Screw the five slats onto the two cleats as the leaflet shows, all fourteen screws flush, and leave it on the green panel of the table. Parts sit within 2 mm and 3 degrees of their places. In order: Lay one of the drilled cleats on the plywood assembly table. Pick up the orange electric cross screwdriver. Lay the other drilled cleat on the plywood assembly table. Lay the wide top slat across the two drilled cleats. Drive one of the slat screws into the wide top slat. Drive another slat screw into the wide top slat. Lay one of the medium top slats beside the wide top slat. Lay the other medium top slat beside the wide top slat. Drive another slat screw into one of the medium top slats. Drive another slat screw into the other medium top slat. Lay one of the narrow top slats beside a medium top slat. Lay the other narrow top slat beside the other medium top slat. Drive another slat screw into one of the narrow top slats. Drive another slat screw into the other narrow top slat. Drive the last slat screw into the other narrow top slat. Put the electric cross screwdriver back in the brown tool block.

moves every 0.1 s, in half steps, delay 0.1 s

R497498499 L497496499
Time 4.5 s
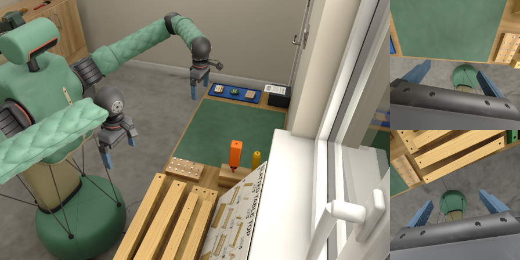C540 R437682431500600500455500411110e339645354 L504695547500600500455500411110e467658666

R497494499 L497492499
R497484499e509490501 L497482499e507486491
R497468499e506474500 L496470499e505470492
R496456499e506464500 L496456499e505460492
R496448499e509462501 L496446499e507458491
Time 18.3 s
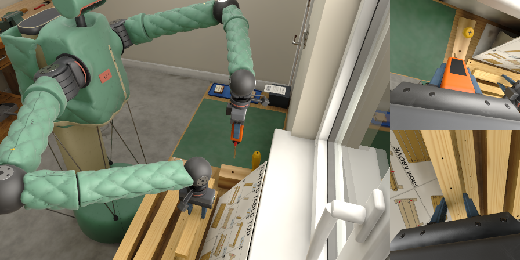C540 R500729410500600500405500532037e382646371 L538688471501600500476501403042e530616595

R513498612 L517492613e512506591
R511498613500498500500 L517498613e508506593
R510496611 L515498612e505510590
R513496612500496500500 L516496613501502502500e500510594
R517496611500492500500 L516496614e498512593
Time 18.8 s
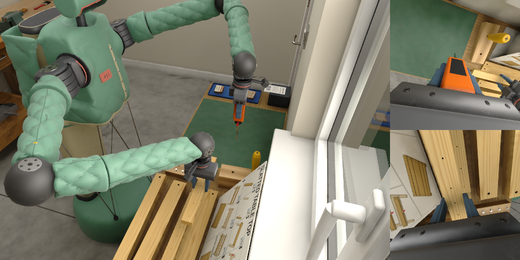C540 R504729439500600500405500531037e397644374 L543687500501600500475500403042e532615622

R520496609500488500500 L517496611e495514592
R523496610500484500500 L517498613e491514592
R524498608500482500500 L517498611500502500500e486516592
R527496609502476499500 L517496611e483518591
R528496608502472499500 L517496611e479518590
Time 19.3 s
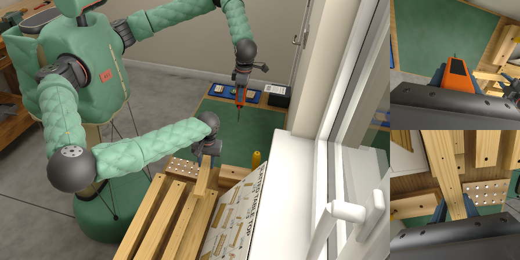C540 R510729467500600499402500518037e419642382 L548688529501600500473500404042e529616650

R532496606500470500500 L517496611e475520588
R532498606500468500500 L515496612e472522589
R533496608500468500500 L517496611500502500500e469522588
R532496606500468500500 L516498609e467524583
R533498608502466499500 L515496612e462526582
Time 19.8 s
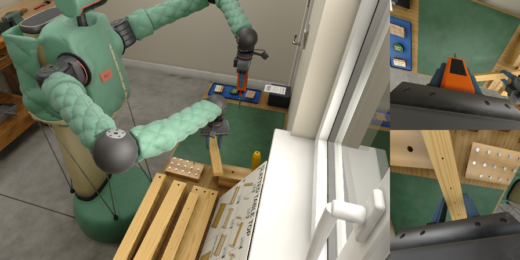C540 R519729495499600500401499489037e443641396 L553688558501600500472500404042e521620677

R532498602502468499500 L514496610e462526576
R532496602500468500500 L515494607e460526573
R533496604500468500500 L516496609500502500500e456526572
R532498606502468499500 L516498609e454526569
R530496603502468499500 L515496607e455526562
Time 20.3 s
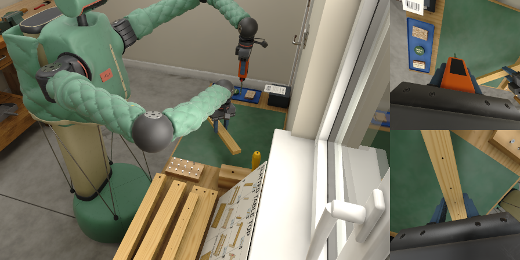C540 R528729523499600499408499460037e465641416 L558689587500600499471499404042e508626701

R530496603502468499500 L514494605e455528557
R532496602500468500500 L514494605502502499500e453528556
R532496602499468498500 L515496607e453528552
R532496602501468497500 L515496607e455530546
R531496604502468499500 L515496607501500502500e454528545
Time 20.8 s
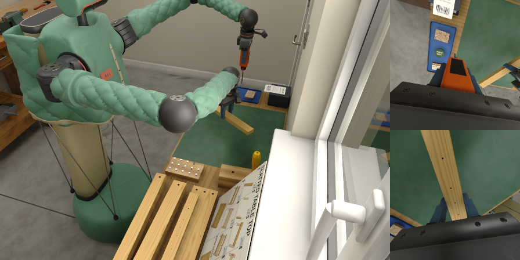C540 R537729550499600499424499435037e482643438 L563689616500600500470500405042e493633719

R531498604500468500500 L514496605e456526539
R532496602500468500500 L512494591500502500500e462520532
R532496602502468499500 L509494575
R532498602502468499500 L507494556
R531506600501468497500 L504494538
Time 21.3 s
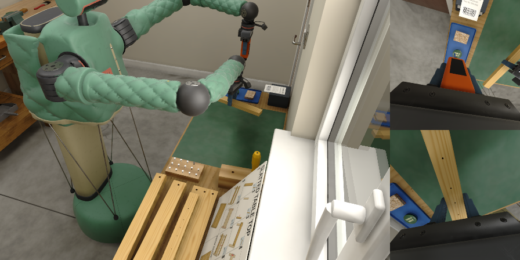C540 R546729578498600499446499416037e493646464 L567689640500600499469499405042e479640731

R527526591501472497500 L502494519
R522550578502476499500 L498494505
R514564546500486500500
R506568524500492500500
R500554504
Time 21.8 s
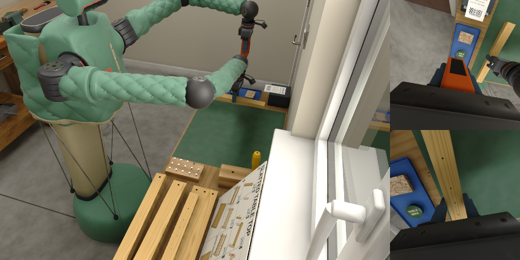C540 R553741598498600499465499407037e499655486 L567689644500600499469499405042e477642733

R497538499
R497516497
R497504499
hold
hold
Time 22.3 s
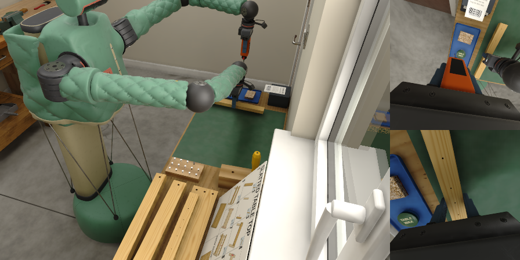C540 R553748598499600499465499406037e499660488 L567689644500600499469499405042e477642733

hold
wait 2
R497496497 L497494497
R495496494 L495492494
hold
L496494495
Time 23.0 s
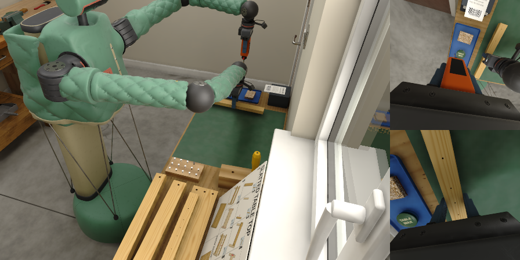C540 R553748597499600499465499406037e499660487 L567689644500600500469499405042e477641733

hold
hold
R496506500501496497500
R496514500501492497500
R497518499
R497514499
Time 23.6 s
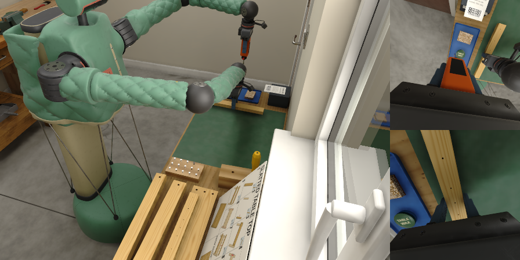C540 R552750598500600500468500405037e499661487 L567689644500600499469499405042e477642733

R497508499
R498504501
hold
hold
R497500499
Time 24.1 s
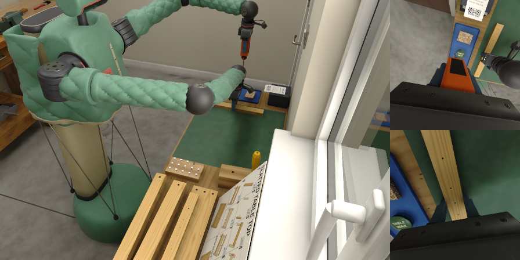C540 R553753598500600500468500405037e499663488 L567689643500600499469499405042e477641733

hold
hold
hold
R497496499
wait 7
R497496499500500500511
hold
hold
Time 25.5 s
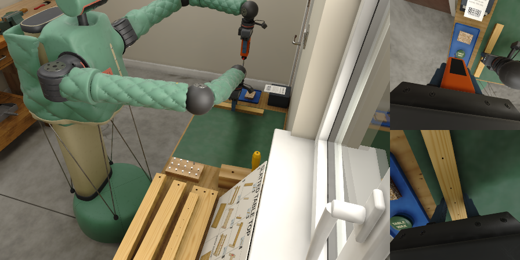C540 R553753598500600500468500405047e499663488 L567689644500600499469499405042e477642733

hold
R497492499
R497472499
R497448499
R497422499
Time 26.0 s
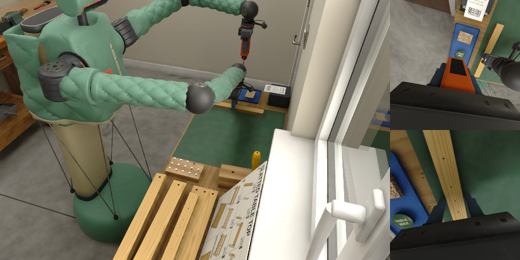C540 R553748598500600500468500405048e499660487 L567689644500600499469499405042e477642733

R494408492500502500504
R489408470500506500500
R479428444500512500500
R470454417500520500500
R464480400500524500500
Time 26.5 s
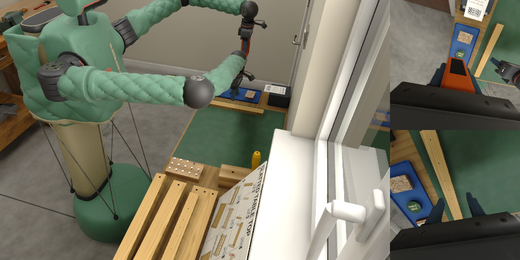C540 R550730590500600500463500407052e498650479 L567689644500600499469499405042e477641733

R463494392501524502500
R460496391501524502500 L497494499
R459498393498524501500e468496414
R461498393498526501500e464492413 Le508500494
R461496393500526500500e457492412
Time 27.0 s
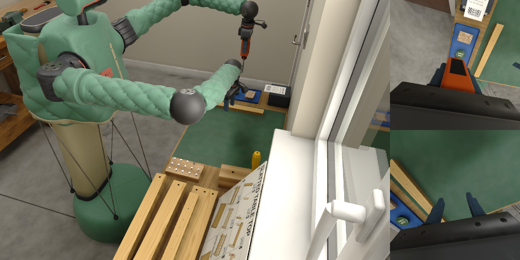C540 R540728562500600500443500418052e489646452 L567689643500600499469499405042e477641733

R461498393500524500500
R462494390500524500500
R461496393500524500500
R461498393498526501500
R461498393498526501500e443498427
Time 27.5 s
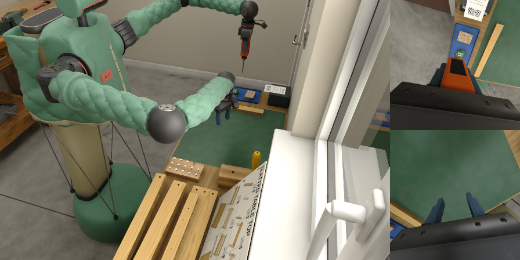C540 R530728534500600500426500433052e475644427 L567689643500600499469499405042e477643733

R462498394500524500500e440500428
R460498391500524500500e432502425
R458498392501526502500e426504428
R460496391501526502500e423504431
R461496393500524500500e424508438
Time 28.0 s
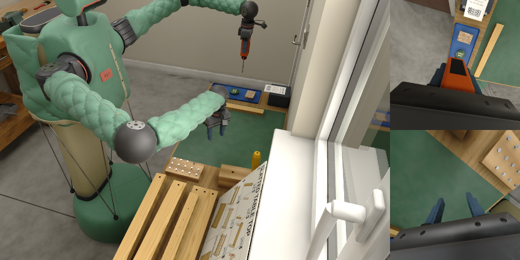C540 R520728506500600500412500452052e455642405 L567689643500600499469499405042e477642733

R463496392498524501500e420502437
R462500394498524501500e420506444
R462498394500526500500e415506446
R461496393500526500500
R460498391500524500500
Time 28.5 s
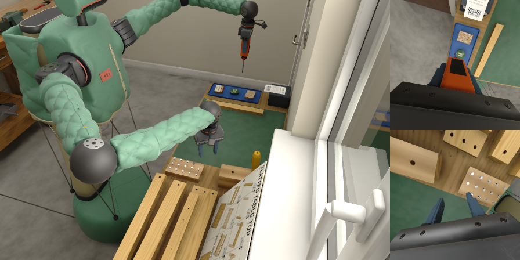C540 R511728478500600500404500473052e431643388 L567689643500600499469499405042e477642733

R461498393500524500500
R460498391498524501500e414506464
R461496393498524501500e416504469
R461496393500526500500e413506473
R460500391500526500500e412512475
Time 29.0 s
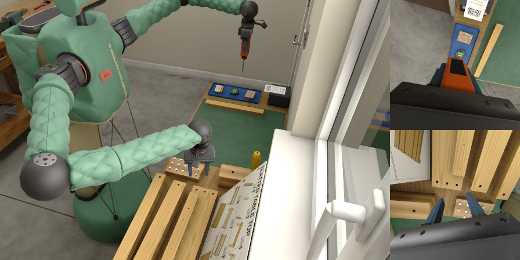C540 R501728450500600500400500495052e405644376 L567689643500600499469499405042e477642733

R462498390500526500500e417512480
R463496392498524501500e423512484
R461498393498524501500e427512489
R461500393499524498500e423512490
R463504396499524498500e436512494
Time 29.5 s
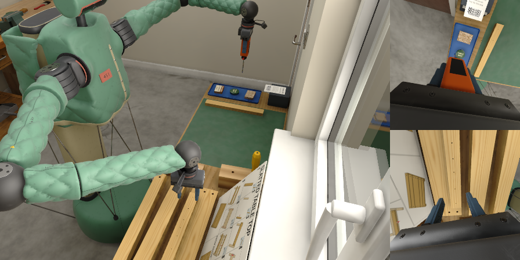C540 R491728422500600500402500518052e380647371 L567689643500600499469499405042e477642733

R468518414500520500500
R475532434498516501500
R485540461498510501500
R495530483
R497516497
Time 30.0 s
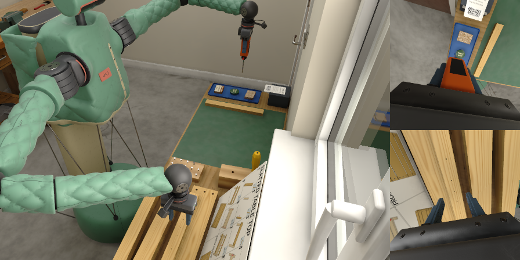C540 R485735404500600500405500531052e367651370 L567689643500600500469499405042e477641733

hold
hold
hold
hold
hold
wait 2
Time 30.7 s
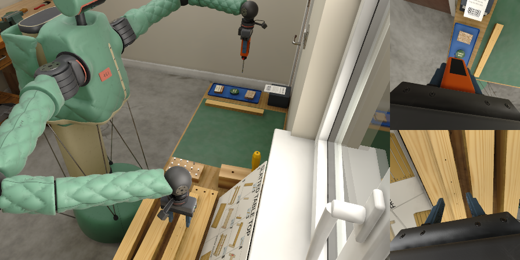C540 R485737404500600499405500531052e367651370 L567689643500600500469499405042e477641733

R498498501
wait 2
R500502500
R500520500
R500538500
R498544501
R497540499
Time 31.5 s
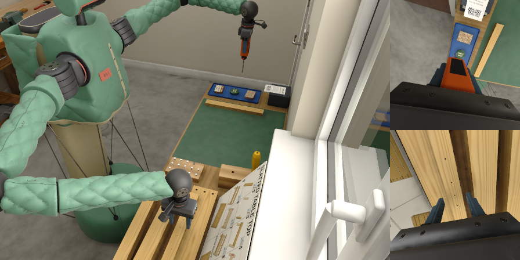C540 R485741404500600499405500531052e368652370 L567689643500600499469499405042e477641733

R497530499
R497520499
hold
R498500501
R498498501500500500460
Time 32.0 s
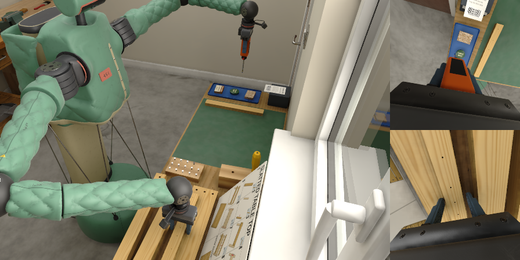C540 R485748404500600499405500531052e370654370 L567689643500600500469499405042e477641733

R497498499500500500460
R497498499500500500460
R497498499502500499460
hold
hold
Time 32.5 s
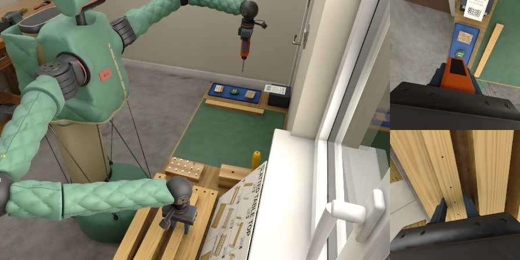C540 R485748404500600500405500531037e370654370 L567689643500600500469499405042e477641733

R498498501500500500500
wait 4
R498480501e511490500 Le508496494
R500460500e504486500
R500440500e500484500
R496430502
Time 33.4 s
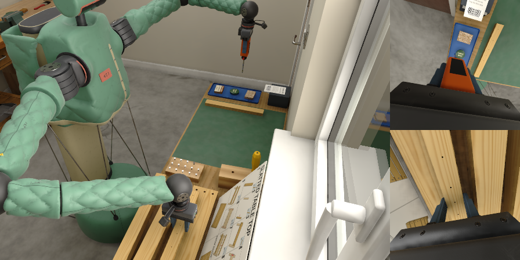C540 R486744404500600500405500531037e369653370 L567689643500600500469500405042e477642733

R492428517
R485436535
R476458563500498500500
R472480589500492500500
R484494606500480500500e545490502
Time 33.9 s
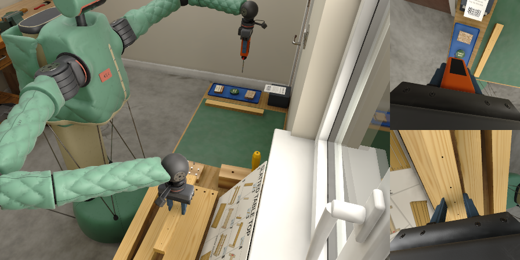C540 R481729417500600499404500529037e366650370 L567689643500600500469499405042e477642733

R502496604500470500500e564486502
R515496594500464500500e582486507
R521498582501462502500
R524498575503462501500
R525498570502462499500
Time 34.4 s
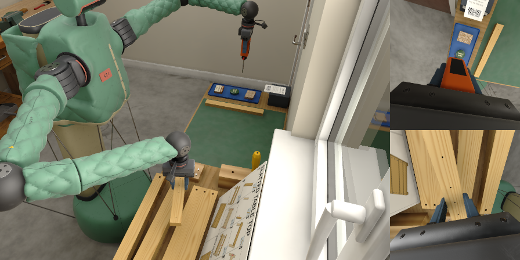C540 R485729439499600499400499501037e380647371 L567689643500600500469499405042e477641733

R525498570502460499500e582490516
R525496572500460500500
R527496571500462500500
R526498569500462500500
R526498569502460499500e585494528
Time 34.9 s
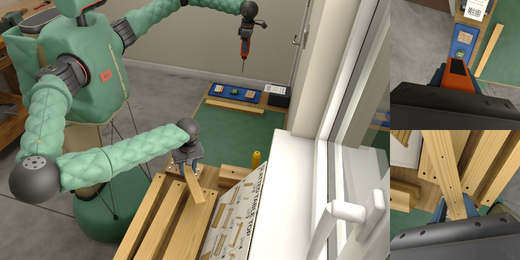C540 R492729457499600499406499467037e399645374 L567689644500600499469499405042e477642733

R527496571502460499500e582492527
R525496570499462498500e581494530
R525498570499462498500e580496532
R525498570500460500500e582498538
R526496569501462502500e581500540
